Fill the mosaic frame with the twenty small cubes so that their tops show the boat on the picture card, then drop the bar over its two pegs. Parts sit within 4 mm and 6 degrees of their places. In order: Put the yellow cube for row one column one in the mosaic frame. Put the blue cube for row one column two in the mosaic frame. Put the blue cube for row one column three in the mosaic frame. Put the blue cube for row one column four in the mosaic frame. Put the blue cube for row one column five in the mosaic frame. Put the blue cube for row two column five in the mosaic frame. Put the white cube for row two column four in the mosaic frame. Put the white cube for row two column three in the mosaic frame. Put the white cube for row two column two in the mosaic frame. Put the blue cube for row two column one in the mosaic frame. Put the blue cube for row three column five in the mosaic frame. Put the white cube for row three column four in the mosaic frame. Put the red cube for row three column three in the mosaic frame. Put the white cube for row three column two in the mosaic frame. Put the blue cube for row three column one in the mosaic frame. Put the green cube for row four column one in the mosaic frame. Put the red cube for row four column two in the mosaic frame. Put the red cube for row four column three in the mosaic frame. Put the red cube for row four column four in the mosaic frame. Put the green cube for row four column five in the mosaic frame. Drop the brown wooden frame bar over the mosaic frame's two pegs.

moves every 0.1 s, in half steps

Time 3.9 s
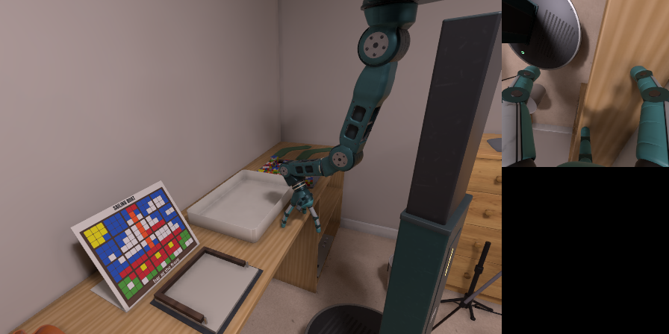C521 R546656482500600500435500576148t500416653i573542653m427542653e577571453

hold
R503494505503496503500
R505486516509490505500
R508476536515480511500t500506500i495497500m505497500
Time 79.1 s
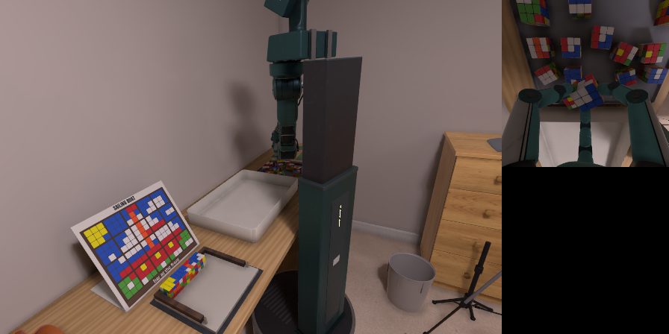C521 R536625614500600499555499417045t500469652i526515652m474515652e540592541

R409502410497454501500
R412502407498454499500
R412502405498456499500i487492495m514490494
R415502404499456502500i487492495m514490494
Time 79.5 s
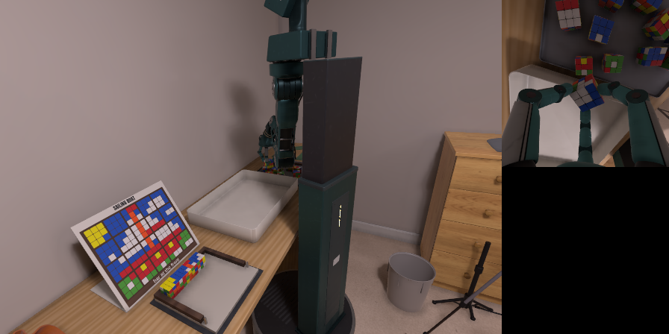C521 R517625594501600499579499439045t500469652i526515652m474515652e534598527

R418502401499456502500i487492495m514490494
R421502398500456500500i487492495m514490494
R426500397500456500500i487492495m514490494
R428500396499456502500i487492495m514490494
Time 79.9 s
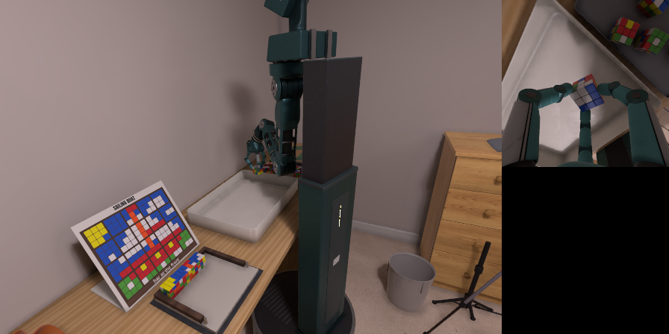C521 R500625572502600501595499468045t500469652i526515652m474515652e532601513

R429502394497456501500i487492495m514490494
R432502390497454501500t500512496i487492495m514490494
R436502390499452502500i487492495m514490494
R439502388499452502500i487492495m514489494
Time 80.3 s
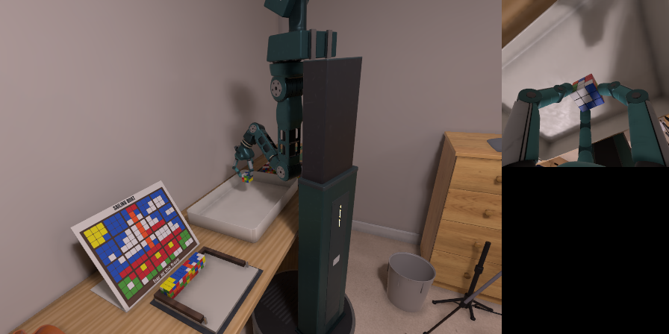C521 R486625548502600502600498503045t500469652i526515652m474515652e536601502

R442502385497452503500i487492495m514489494
R444502384495450503500i487492495m514489494
R446502384495450503500i487492495m514489494
R449502383496450501500i487492495m514489494
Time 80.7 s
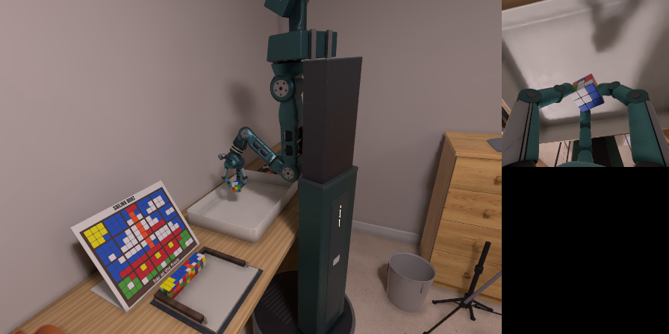C521 R474625523500600501592499539045t500469652i526515652m474515652e539601500

R452502380496448501500i487492495m514489494
R454500379496448501500i487492495m514489494
R456500379496450501500i487492495m514489494
R459502378494452500500i487492495m514489494
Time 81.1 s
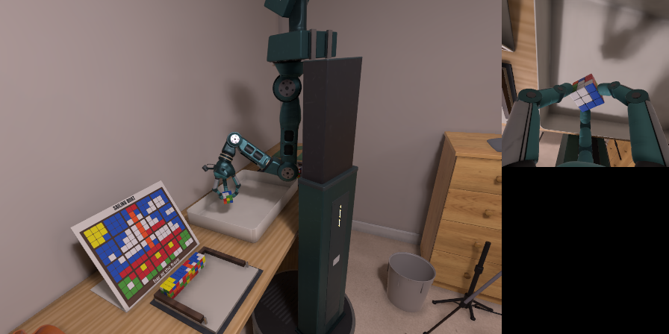C521 R465625497501600500571499570045t500469652i526515652m474515652e535601503

R461502377494452500500i487492495m514489494
R462500375496452501500i487492495m514489494
R464500373497454501500i488492495m514489494
R469502373498454499500i488491495m514488494
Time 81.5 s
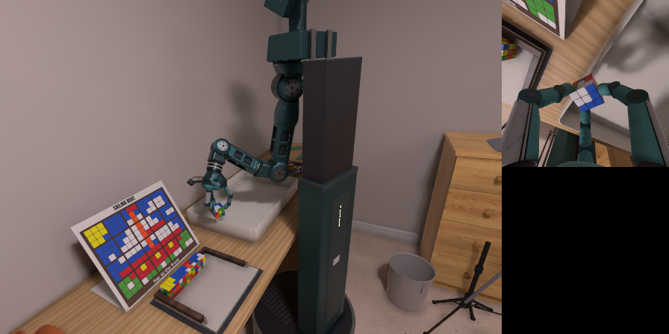C521 R458625470501600499542500591045t500469652i526515652m474515652e522600501

R473504372498454499500i488491495m513488494
R475510373499456502500i488491495m513488494
R478514376499458502500i488491495m513488494
R484518390497464501500i488491495m513488494
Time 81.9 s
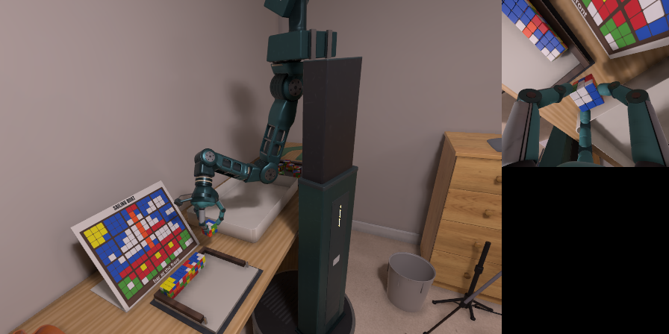C521 R453628444501600501511499599045t500469652i526515652m474515652e509596491

R490522411497470501500i488491495m513488494
R495524442497480501500i488491495m513488494
R499524470497490501500i488491496m513488494
R499516489i488491496m513488494
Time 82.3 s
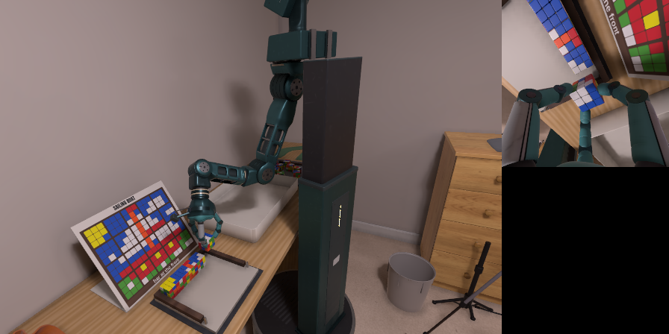C521 R452633433501600500499500600045t500469652i526515652m474515652e505594485

Ri488491495m513488494
Ri488491495m513488494
R500500500i488491495m513488494
Ri488491495m513488494
Ri488491495m513488494
Ri488491495m513488494
Ri488491495m513487494
R500502500i488491495m513487494
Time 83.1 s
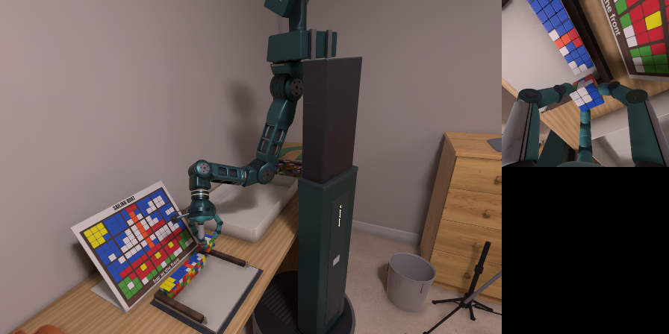C521 R452633433501600500499500600045t500469652i526515652m474515652e505594485

R497514501i488491495m513487494
R497526501i488491495m513487494
R497530497i488491495m513487494
R495526490i488491495m513487494
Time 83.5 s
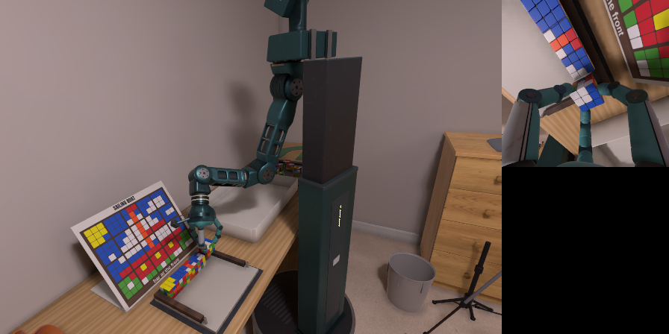C521 R451638433501600500499500600045t500469652i526515652m474515652e506594485

R496524492i488491495m513487494
R499524497i488491495m513487494
R500526500i488491495m513487494
R502524501t500509497i491493497m510490496
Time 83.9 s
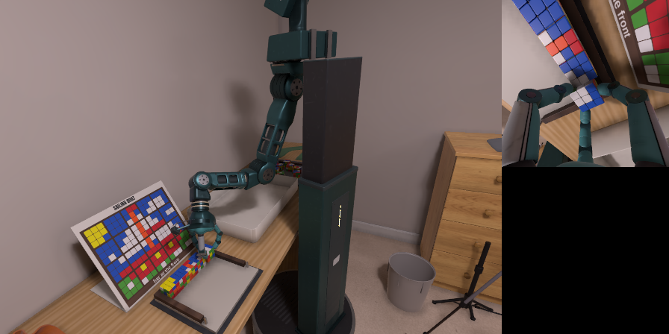C521 R451644432501600500499500600045t500469652i526515652m474515652e506594485

R502516501t500503499i497498499m503497499
R500508500t500499500i501500500m499500500
Rt500499500
R499498502t500498500i501501500m499501500
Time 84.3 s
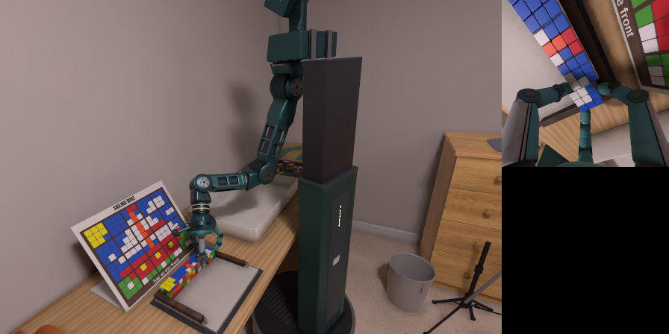C521 R451645432501600500499500600048t500467652i527516652m472516652e506594485

R499482502t500498500i502501500m499501500
R505466497t500498500i502501500m498501500
R525470487i502501500
R548488475i502501500
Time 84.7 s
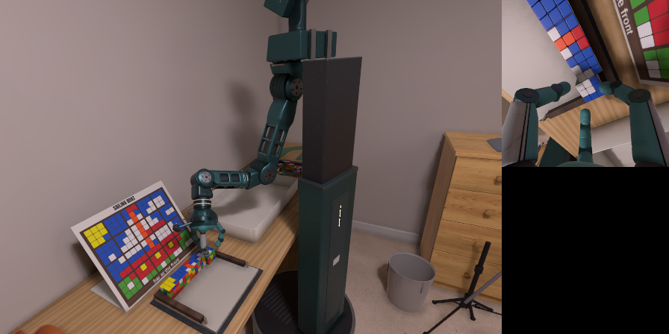C521 R455640430501600500499500600053t500465652i529517652m470517652e507595485

R558498468i502501500m499501500
R558500468t500499500
R545506476
R530514486
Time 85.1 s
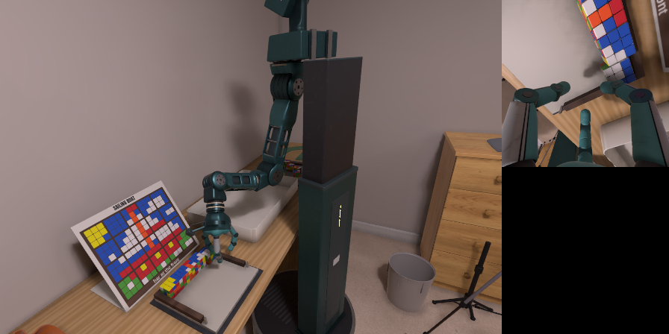C521 R466641424500600500499500600055t500464652i531518652m469518652e513596485

R513524493
R501528498
R489520509
R478506516
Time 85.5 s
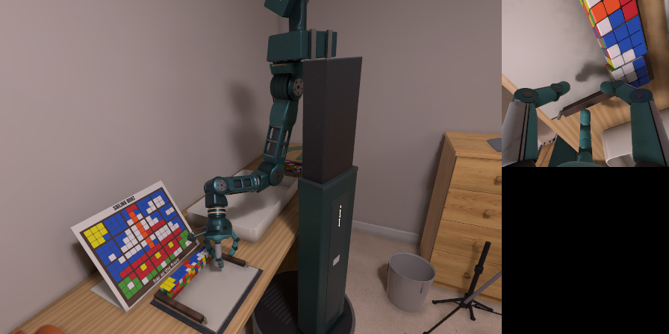C521 R465646425501600500499500600055t500464652i531518652m469518652e514597485

R482500511
R492500504
Ri504503501
Ri505503501
R497496501i506504501
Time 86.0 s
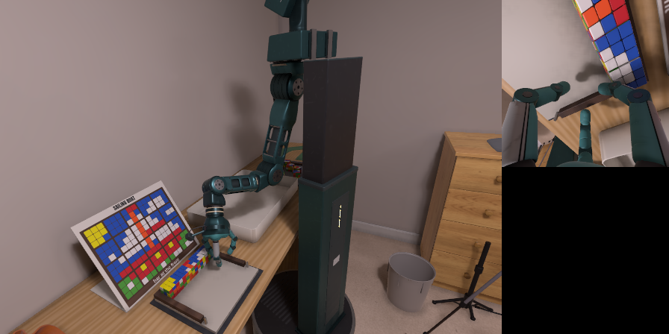C521 R464646426501600500499500600053t500464652i528516651m469518652e513597485

R499478502
R500458506i507504501
R501446530500508500500i502501500
R500446559500516500500i499499500
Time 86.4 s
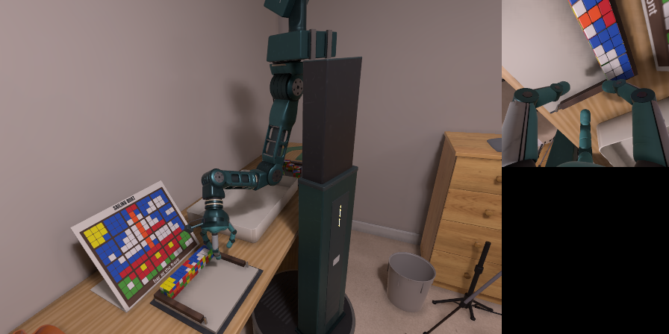C521 R464638428500600500501500600058t500464652i534520652m469518652e514597486

R505460590499524497500
R509474610499530497500i498499500
R515486620501534498500
R520496624501534496500
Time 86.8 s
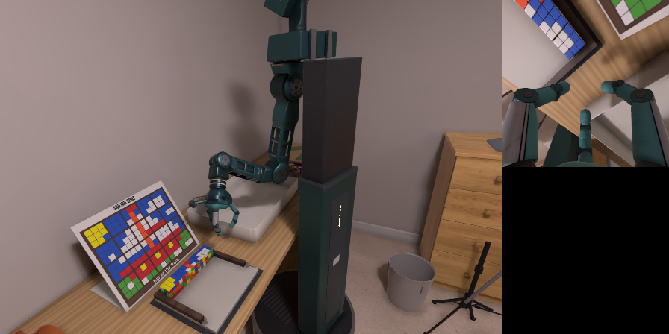C521 R465631451501600498522502597056t500464652i532518652m469518652e523600497

R524502623503532497500
R527502620503532499500
R529502620504534499500
R534502620507532498500
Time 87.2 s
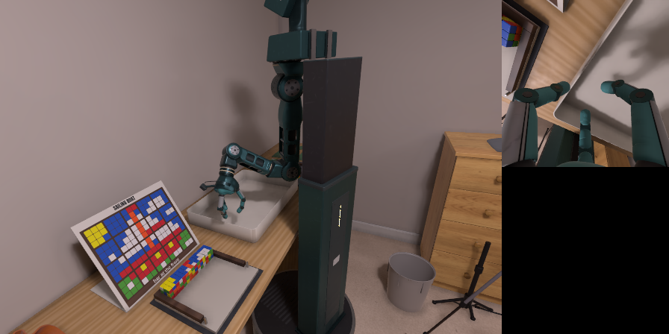C521 R470631474502600498543501590056t500464652i532518652m469518652e537601504

R536502618507532498500
R539502617507534498500
R543502616508536496500
R548502614508538496500
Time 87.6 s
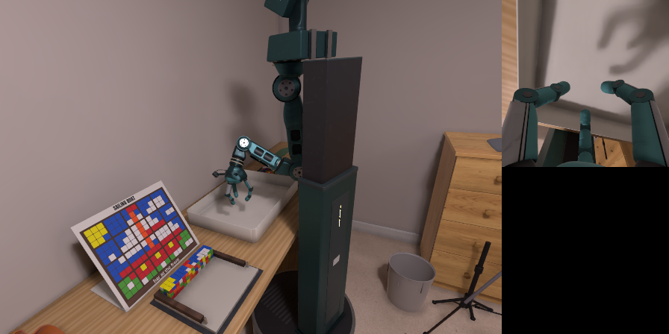C521 R480631503504600501567497574056t500464652i532518652m469518652e548600500

R551502612508542496500
R553502611508546496500
R557502610508548494500
R560500609506550494500
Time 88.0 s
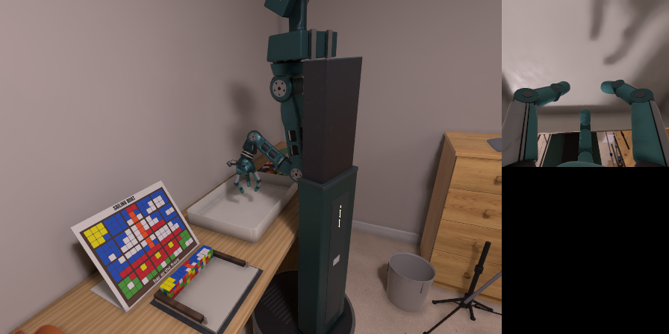C521 R492631527507600503588493548056t500464652i532518652m469518652e547600492

R564500608506552495500
R569502606505552497500
R573502601503552497500
R578500598503552497500
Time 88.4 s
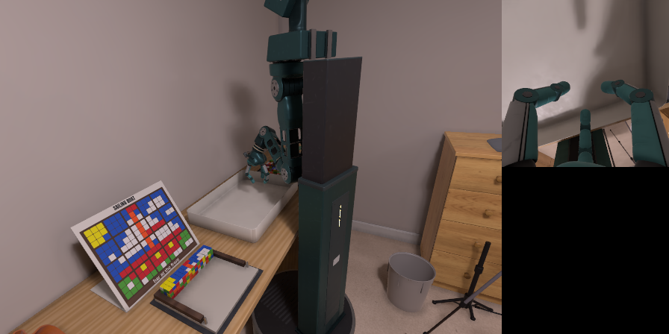C521 R507631549509600501599490510056t500464652i532518652m469518652e538601494

R581500595503548497500
R587502590503544497500
R592502586503540497500
R598500581503534497500
